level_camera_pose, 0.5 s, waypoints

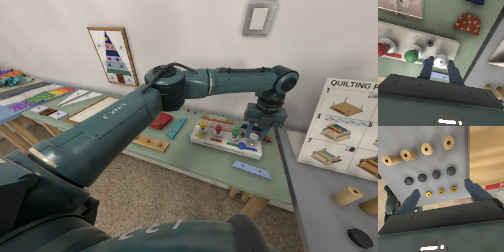R 545 264 14, 0 100 0, 94 0 -35, 110. L 243 328 339, 0 100 0, 94 0 -34, 35. Base. Head 21 40. Camera 406, 0 64 77, 100 0 0
R636566254500600500594500465110 L561582335500600500594500466035 B500500500 E500500

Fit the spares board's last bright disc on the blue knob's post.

L561586335500600500594500466025
